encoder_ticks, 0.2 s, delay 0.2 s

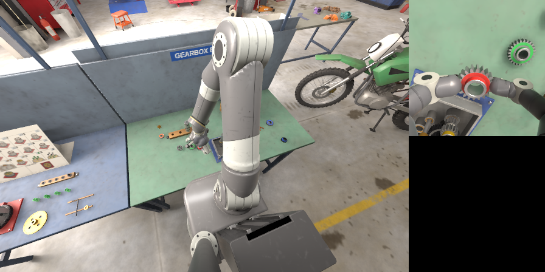R joints 13 28 19 139 -36 19 5, 405 27 103, 0 0 -100, 92 40 0, 31, tips 0 -30 157, 30 98 175, 0 25 159, -30 107 171. Torso joints 917. Base. Head -19 58. Camera 6 135 892, 51 -18 -84, -33 -95 0
2200,2367,2259,3628,1639,2266,2105,31,0,-30,157,30,98,175,0,25,159,-30,107,171,917,0,0,2048,1832,2703

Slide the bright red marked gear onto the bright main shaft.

2367,2304,2296,3615,1739,2345,2030,17,0,-18,153,30,98,176,0,7,151,-30,108,170,917,0,0,2048,1833,2703
